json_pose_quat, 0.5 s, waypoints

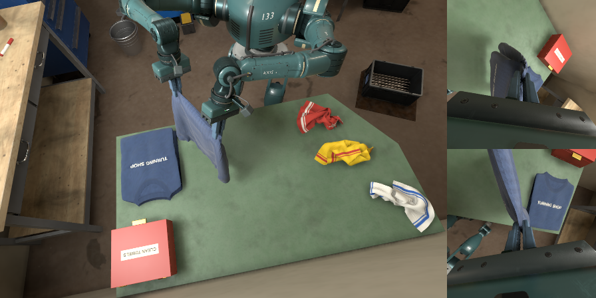R 501 -142 1193, 28 4 -96, 84 -49 22, 7. L 604 55 1193, 45 -4 -89, 78 -47 42, 7. Base. Camera 876 244 1843, -33 -21 -92, -38 92 -8
{"right": {"position": [0.501, -0.142, 1.193], "rotation": [0.055, 0.853, 0.502, 0.129], "gripper": 0.007}, "left": {"position": [0.604, 0.055, 1.193], "rotation": [0.136, 0.837, 0.495, 0.189], "gripper": 0.007}, "base": [0.000, 0.000, 0.000]}

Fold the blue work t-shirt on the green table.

{"right": {"position": [0.497, -0.152, 1.188], "rotation": [0.041, 0.898, 0.411, 0.148], "gripper": 0.006}, "left": {"position": [0.634, 0.020, 1.187], "rotation": [0.154, 0.870, 0.402, 0.239]}}
